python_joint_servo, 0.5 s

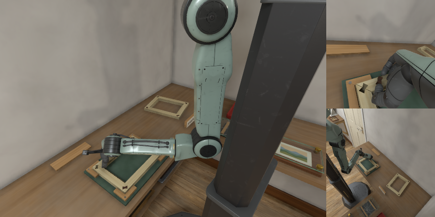R joints -42 -13 104 -38 -71 90, 446 176 37, 19 18 -96, 80 -60 5, 16, tips 22 31 129, 23 81 130, 8 53 89, -13 48 79. Torso joints 830. Base. Camera -166 414 720, 57 -62 -54, -73 -68 1
arm.servo_j([-0.733, -0.229, 1.814, -0.664, -1.244, 1.565])
arm.gripper.move(0.016)
arm.move_thumb(0.022, 0.031, 0.129)
arm.move_index(0.023, 0.081, 0.130)
arm.move_middle(0.008, 0.053, 0.089)
arm.move_ring(-0.013, 0.048, 0.079)
torso.move(0.830)
base.move(0.000, 0.000, 0.000)

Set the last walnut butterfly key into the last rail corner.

arm.servo_j([-0.675, -0.244, 1.879, -0.594, -1.199, 1.400])
arm.move_thumb(0.023, 0.032, 0.128)
